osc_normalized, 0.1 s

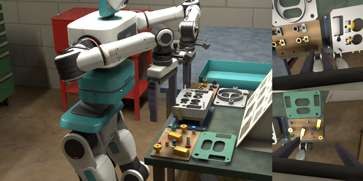R 411 -351 169, 0 0 -100, -15 -99 0, 128. L 373 102 76, 0 0 -100, 4 -100 0, 25. Base. Camera 826 -1628 794, -34 86 -38, 93 36 -4

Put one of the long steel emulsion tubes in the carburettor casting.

[0.000, 0.000, 0.000, 0.000, 0.000, 0.000, -1.00, 0.000, 0.000, -0.027, 0.000, 0.000, 0.000, 0.62, 0.000, 0.000, 0.000]
